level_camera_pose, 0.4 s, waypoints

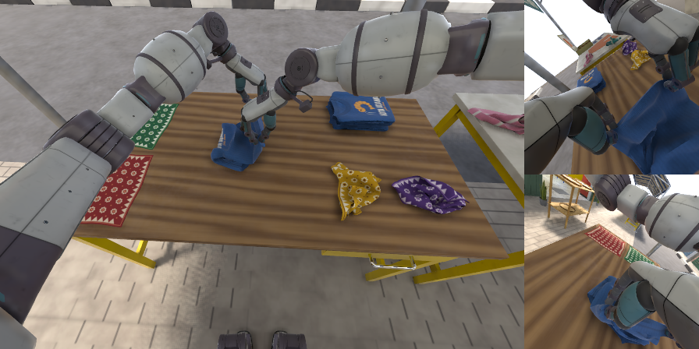R -11 486 471, 0 100 -1, -100 0 5, 0, tips 22 50 151, 30 69 154, 6 69 153. L -40 487 655, -1 100 1, -100 -1 5, 0, tips 23 -51 151, 30 -71 154, 5 -69 153. Base. Head 0 56. Camera 1407, 0 83 56, 100 0 0
R497621368500600499400500505000t500500500i500500500m500500500 L490622414499600501400499505000t500500500i500500500m500500500 B500500500 E500500

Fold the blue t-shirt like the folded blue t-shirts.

R489609367500600499400500505000t502522491i499483493m500493497 L483610413499600501400499505000t502481492i499516494m501505498
